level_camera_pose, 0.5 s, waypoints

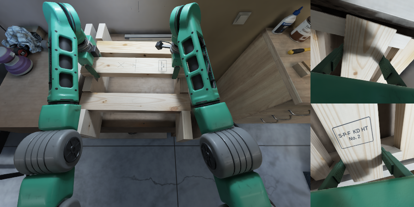R 93 486 381, 1 100 7, 2 -7 100, 89. L -282 485 387, 0 100 7, 2 -7 100, 89. Base. Camera 634, 0 93 37, 100 0 0
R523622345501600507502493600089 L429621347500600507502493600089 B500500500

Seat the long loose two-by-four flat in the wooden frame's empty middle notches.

R524624346501600500501500600079 L429624347500600500501500600079
